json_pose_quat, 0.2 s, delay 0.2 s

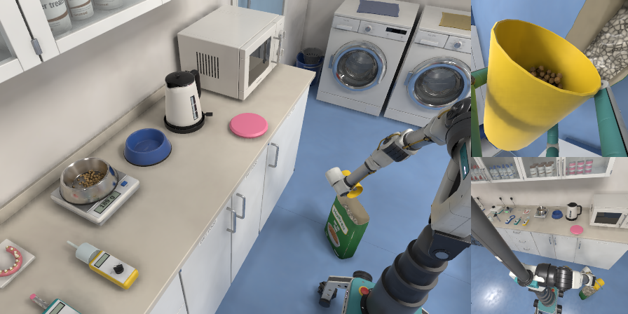R 258 -628 405, -30 -57 -76, 64 47 -61, 47, tips 0 -69 201, 11 6 200, 1 8 197. Base. Camera 367 770 1798, 28 -68 -68, -92 -39 1
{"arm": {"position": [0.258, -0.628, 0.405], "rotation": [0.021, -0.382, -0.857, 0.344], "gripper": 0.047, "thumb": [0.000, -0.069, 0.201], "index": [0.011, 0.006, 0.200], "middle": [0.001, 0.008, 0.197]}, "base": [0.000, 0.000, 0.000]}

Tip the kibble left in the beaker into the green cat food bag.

{"arm": {"position": [0.258, -0.627, 0.407], "rotation": [-0.075, -0.406, -0.823, 0.390], "gripper": 0.032, "thumb": [0.000, -0.052, 0.203], "index": [0.009, -0.002, 0.198], "middle": [0.007, -0.009, 0.193]}}
